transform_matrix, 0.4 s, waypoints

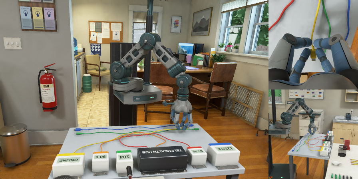R 489 113 48, 1 1 -100, -46 89 0, 19, tips 0 -17 156, 14 0 155, 0 21 158, -23 0 158. Base. Camera 1267 -503 509, -89 37 -26, 38 92 3
matrix: -0.890 -0.455 0.012 0.489 -0.455 0.890 0.005 0.113 -0.013 -0.001 -1.000 0.048; gripper: 0.019; thumb: 0.000 -0.017 0.156; index: 0.014 0.000 0.155; middle: 0.000 0.021 0.158; ring: -0.023 0.000 0.158
base: 0.000 0.000 0.000

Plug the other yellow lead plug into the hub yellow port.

matrix: -0.975 -0.211 0.065 0.490 -0.209 0.977 0.037 0.097 -0.071 0.022 -0.997 0.068; gripper: 0.000; thumb: 0.000 -0.012 0.154; index: 0.008 0.000 0.152; middle: 0.000 0.007 0.151; ring: -0.008 0.000 0.151
